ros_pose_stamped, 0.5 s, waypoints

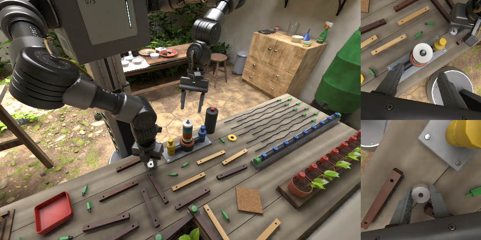R 494 -147 22, 0 0 -100, 83 56 0, 31. L 508 76 207, 20 -37 -91, -88 -48 0, 62. Camera 864 -336 627, -53 52 -67, 70 71 0
right_pose: {position: {x: 0.4942, y: -0.1466, z: 0.0215}, orientation: {x: 0.468, y: 0.884, z: -0.001, w: 0.001}}
right_gripper: {position: 0.0307}
left_pose: {position: {x: 0.5078, y: 0.0761, z: 0.2073}, orientation: {x: 0.841, y: -0.496, z: 0.186, w: 0.112}}
left_gripper: {position: 0.0619}

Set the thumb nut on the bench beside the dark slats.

right_pose: {position: {x: 0.4949, y: -0.1464, z: 0.0154}, orientation: {x: 0.468, y: 0.884, z: 0.000, w: 0.001}}
right_gripper: {position: 0.0547}
left_pose: {position: {x: 0.5078, y: 0.0763, z: 0.2072}, orientation: {x: 0.841, y: -0.495, z: 0.186, w: 0.112}}
